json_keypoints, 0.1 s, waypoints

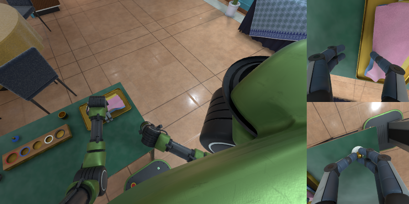R 310 -135 68, 0 0 -100, -98 21 0, 0, tips 0 -9 144, 12 9 147, -12 4 145. L 561 20 74, -14 0 -99, 99 0 -14, 59, tips 0 39 146, 12 -38 146, -12 -38 147. Base. Head -32 60. Camera 89 -36 902, 42 -26 -87, -53 -85 0
{"right": {"points": [310.0, -134.8, 187.9, 319.8, -137.2, 67.9, 300.2, -133.1, 67.9], "thumb": [0.0, -9.3, 144.5], "index": [11.5, 9.5, 146.8], "middle": [-11.5, 3.6, 144.9]}, "left": {"points": [577.9, 20.1, 192.8, 600.5, 20.2, 68.4, 521.8, 19.8, 79.5], "thumb": [0.0, 38.7, 145.6], "index": [11.5, -38.0, 146.4], "middle": [-11.5, -37.8, 146.6]}, "base": [0.0, 0.0, 0.000], "head": [-0.559, 1.047]}

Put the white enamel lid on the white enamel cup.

{"right": {"points": [339.0, -135.3, 222.9, 349.0, -137.6, 102.9, 329.3, -133.8, 102.9], "thumb": [0.0, -1.3, 141.2], "index": [11.5, 0.0, 142.9], "middle": [-11.5, 0.8, 143.7]}, "left": {"points": [595.9, 77.7, 253.4, 626.7, 80.9, 129.9, 542.3, 71.4, 138.1], "thumb": [0.0, 41.7, 145.5], "index": [11.5, -41.0, 146.4], "middle": [-11.5, -40.8, 146.6]}, "base": [0.0, -0.6, 0.000], "head": [-0.557, 1.047]}
